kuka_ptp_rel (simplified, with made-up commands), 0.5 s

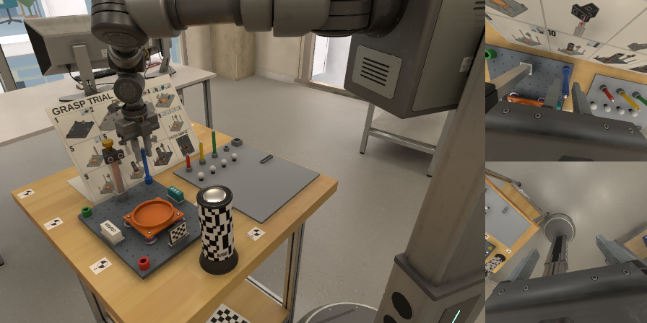R joints 134 35 -89 141 -76 42 -159, 330 -202 489, 0 0 -100, 0 -100 0, 110. L joints 87 66 -121 76 -57 6 -49, 449 605 118, 0 0 -100, 48 -88 0, 24. Torso joints 943. Base. Camera -428 604 601, 80 -28 -53, -34 -94 -1

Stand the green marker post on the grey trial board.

R: PTP_REL {A1 0.06, A2 0.10, A3 0.07, A4 0.16, A5 0.06, A6 0.06, A7 0.12}
L: PTP_REL {A1 2.60, A2 1.17, A3 0.52, A4 1.71, A5 -2.88, A6 -0.43, A7 -0.03}
